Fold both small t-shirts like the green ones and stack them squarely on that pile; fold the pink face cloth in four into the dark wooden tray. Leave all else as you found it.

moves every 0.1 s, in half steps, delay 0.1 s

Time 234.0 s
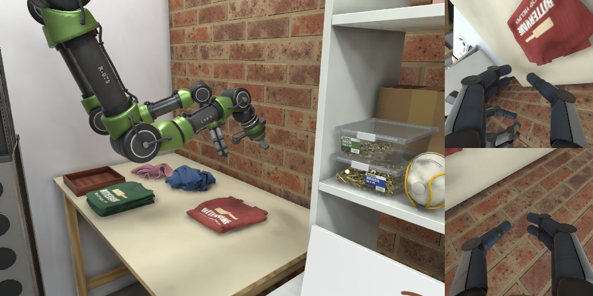C516 R530576540519558579439444556026t500478645i512521647m488521647e442552453 L499587541531583454517542589025t500522646i512480646m488479646e397554535

R481514476443432475500 L498486540533546504500
R486512469443432475500 L499486542535546504500
R490508462443432477500 L500484547537546505500
R496504458443434477500 L501482549536544507500
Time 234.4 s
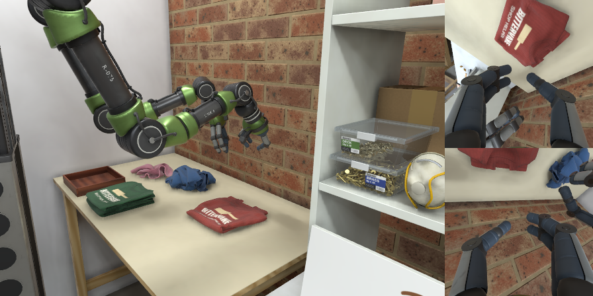C516 R526579537502579561413471540026t500478645i512521647m488521647e445550456 L499585548518592464540526588025t500522646i512480646m488479646e400552536

R500500453443434477500 L500480553538544507500
R507496452440434478500 L501476556538544507500
R512490449440434478500 L502474558539542510500
R517484447439434480500 L501472560539542510500
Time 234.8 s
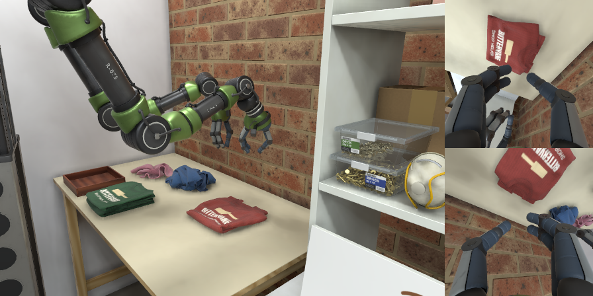C516 R526580529495595532401491511026t500478645i512521647m488521647e448549459 L500582557507598481561511579025t500522646i512480646m488479646e403551537

R517482455449446483500 L503476550533534508500
R513486471467466490500 L501484532521522506500
hold
R500496494494494498500
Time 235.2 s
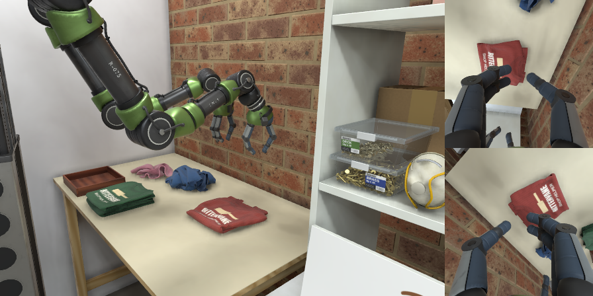C516 R529578521499600502402500481026t500478645i512521647m488521647e450547461 L500579566500600498575501566025t500522646i512480646m488479646e406550538

hold
R499498497
hold
B500499501
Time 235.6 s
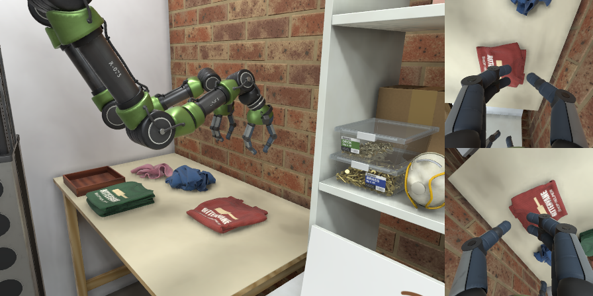C516 R530578520500600500402500478026t500478645i512521647m488521647e450547462 L500578566500600500576500565025t500522646i512480646m488479646e406550538

B499492507
B497478519
B496463532
B495453541
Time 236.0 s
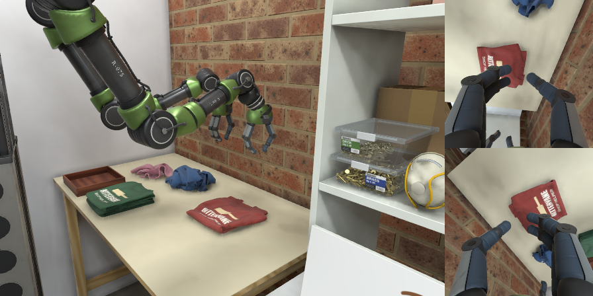C516 R529578522501600499403500474026t500478645i512521647m488521647e451547460 L498579567500600499573501568025t500522646i512480646m488479646e406549535

B494448544
B494449543
B495456538
B497468529
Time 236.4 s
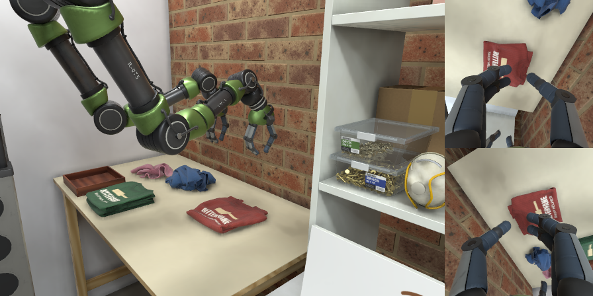C516 R530578519500600500407500462026t500478645i512521647m488521647e460547450 L493578559500600500564500577025t500522646i512480646m488479646e405549518

B499483516
hold
hold
hold
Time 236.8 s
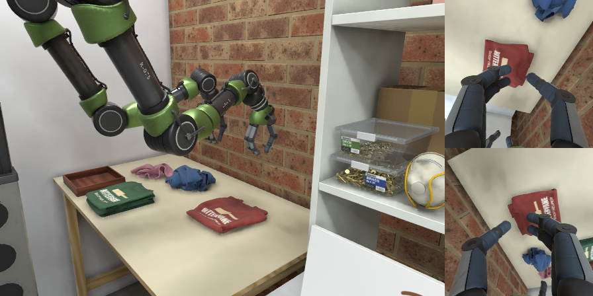C516 R531578521500600500409500458026t500478645i512521647m488521647e465546447 L492579560500600500561500579025t500522646i512480646m488479646e406549512

hold
hold
hold
L501498496
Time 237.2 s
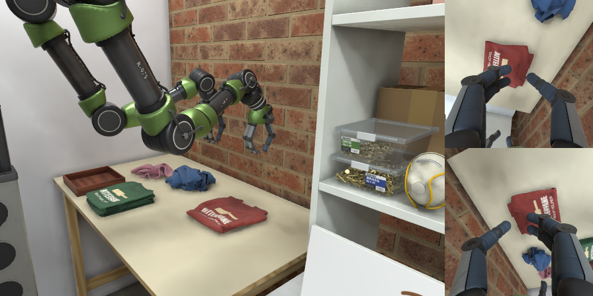C516 R530578521500600500409500458026t500478645i512521647m488521647e464547447 L491578560500600500561500579025t500522646i512480646m488479646e405550512

hold
hold
hold
hold
